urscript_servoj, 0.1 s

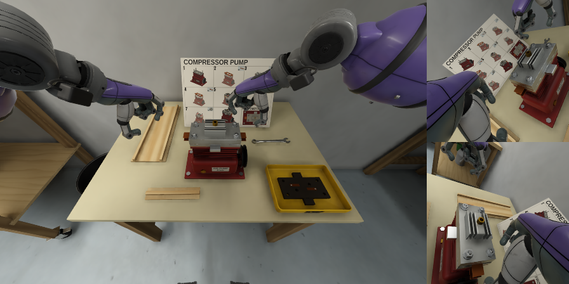R joints 124 52 -84 113 90 -61 10, 503 -89 222, 0 0 -100, 60 80 0, 38, tips 15 9 118, 16 80 113, 7 44 75, -10 40 66. L joints 113 67 -68 131 77 -73 35, 453 165 232, 0 0 -100, -87 50 0, 31, tips 16 -15 108, 16 -79 111, 6 -44 75, -10 -40 66. Torso joints 380. Base. Head 0 48. Camera 181 0 477, 67 0 -74, 0 -100 0
servoj([2.1649, 0.8995, -1.4724, 1.9668, 1.5664, -1.0599, 0.1721]) # right
rq_move(154) # right
set_thumb([0.015, 0.009, 0.118]) # right
set_index([0.016, 0.080, 0.113]) # right
set_middle([0.007, 0.044, 0.075]) # right
set_ring([-0.010, 0.040, 0.066]) # right
servoj([1.9731, 1.1644, -1.1783, 2.2826, 1.3521, -1.2790, 0.6114]) # left
rq_move(173) # left
set_thumb([0.016, -0.015, 0.108]) # left
set_index([0.016, -0.079, 0.111]) # left
set_middle([0.006, -0.044, 0.075]) # left
set_ring([-0.010, -0.040, 0.066]) # left
set_torso([0.380])
set_base([0.000, 0.000, 0.0000])
set_head([-0.0010, 0.8365])

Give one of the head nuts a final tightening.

servoj([2.1432, 0.8198, -1.4993, 1.8782, 1.6043, -1.0155, 0.0380]) # right
rq_move(186) # right
set_thumb([0.016, 0.018, 0.106]) # right
set_index([0.017, 0.070, 0.107]) # right
set_ring([-0.010, 0.040, 0.067]) # right
servoj([1.9721, 1.1643, -1.1787, 2.2834, 1.3514, -1.2776, 0.6125]) # left
rq_move(208) # left
set_thumb([0.017, -0.025, 0.106]) # left
set_index([0.018, -0.069, 0.107]) # left
set_base([0.000, 0.000, -0.0004])
